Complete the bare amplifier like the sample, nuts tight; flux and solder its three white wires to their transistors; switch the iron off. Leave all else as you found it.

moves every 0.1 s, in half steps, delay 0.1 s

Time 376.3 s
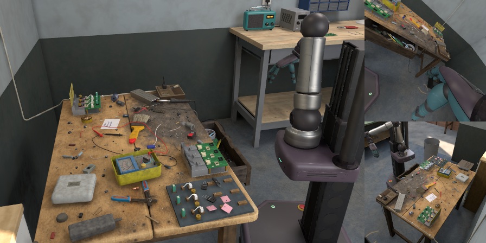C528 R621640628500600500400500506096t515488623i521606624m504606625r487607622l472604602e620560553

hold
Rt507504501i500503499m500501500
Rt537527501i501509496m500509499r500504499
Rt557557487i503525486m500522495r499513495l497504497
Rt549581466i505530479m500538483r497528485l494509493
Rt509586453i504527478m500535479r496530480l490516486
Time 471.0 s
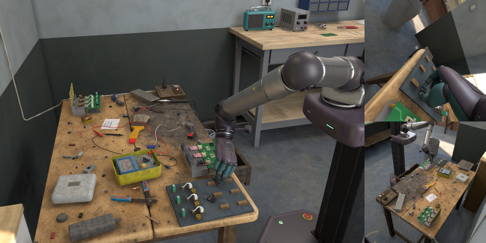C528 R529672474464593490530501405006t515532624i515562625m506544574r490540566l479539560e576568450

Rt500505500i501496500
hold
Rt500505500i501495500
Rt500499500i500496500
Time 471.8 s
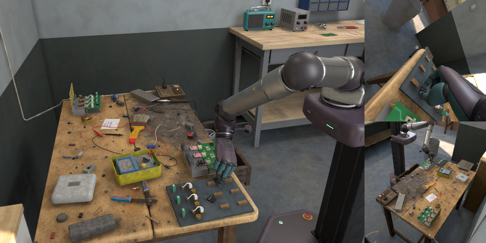C528 R529672474464593490530502405001t515535624i516559625m506544572r490540564l479539558e576568450

Rm500500497r500500497
Rm500500497r500500497l501501498
Rm500500497r500500497l501500498
Rm500500497r500500497l500500498
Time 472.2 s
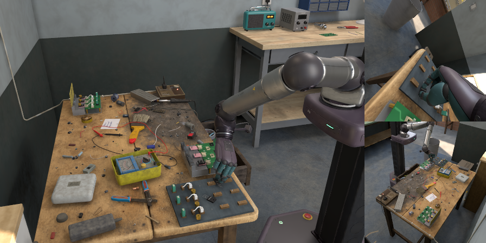C528 R529672474464593490530501405001t515535624i516559625m507544569r490540561l479540555e576568450

Rm500500497r500501497l500500498
hold
Rm500500497r500501498l500501498
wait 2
R502496501m500501498r499501499l500501499
R502492501500500497500
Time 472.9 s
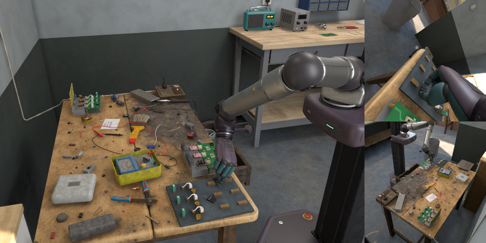C528 R529672474464593490530501405001t514535624i516559625m507544564r490541557l479541552e576568450

R501482496505500485500
R502474488508500470500r500501499
R503474479515500445500
R505480470520502425500e490520502
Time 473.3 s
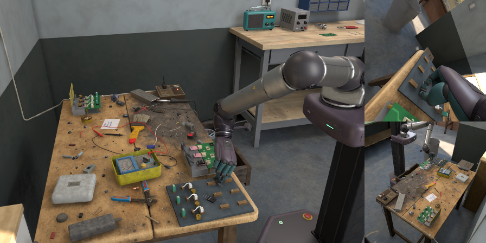C528 R529670474469595491530501405002t514535624i517559625m507545563r490542556l478541551e577567450

R505494470522502422500
R504508474521502429500
R504518483516502450500
R505520491508502470500
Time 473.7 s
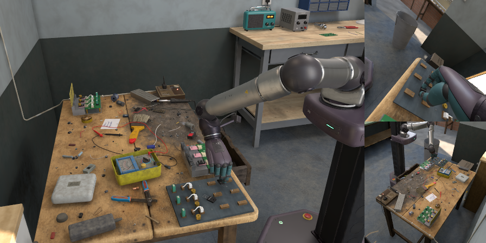C528 R531669469511599503529500404002t514535624i517559625m507545563r490542556l478541551e574572451

R503516497
R503510500
R502506501
hold
